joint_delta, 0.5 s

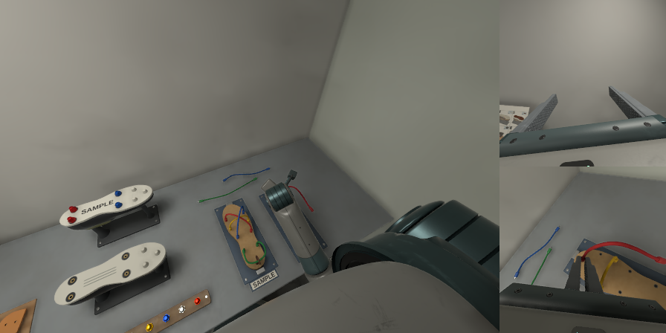R joints -7 6 -2 129 -18 -94 70, 474 -351 908, 46 -38 -81, -87 -39 -31, 9. L joints -28 42 67 144 -107 52 23, 430 512 1355, 99 -9 -7, -7 -96 28, 128. Torso joints 880. Base. Head -27 49. Camera 121 -34 1603, 59 -30 -75, -45 -89 0

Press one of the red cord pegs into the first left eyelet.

R527482408458402398384491 L500500501501500501501500 B500500500
